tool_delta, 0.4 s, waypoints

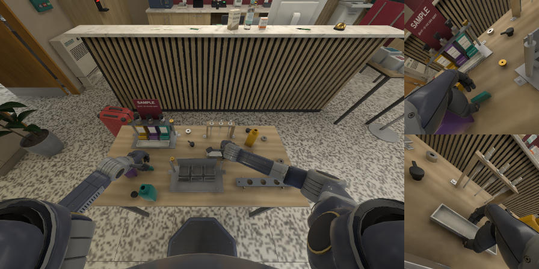R 127 708 408, 0 100 0, 8 0 100, 38, tips 15 19 125, 23 72 125, 7 72 126, -10 40 64, -21 40 58. L -301 659 311, 0 100 0, -4 0 -100, 32, tips 15 -23 124, 23 -70 125, 6 -70 125, -10 -40 66, -22 -39 60. Base. Head 0 52. Camera 724, 0 79 61, 100 0 0

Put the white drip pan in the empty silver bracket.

R499500488500500500485t501516497i499491498m499492498r500500496l501500497 L500500500500500500501t500500500i500501500m500500500r500500500l500501501 B500500500 E498500
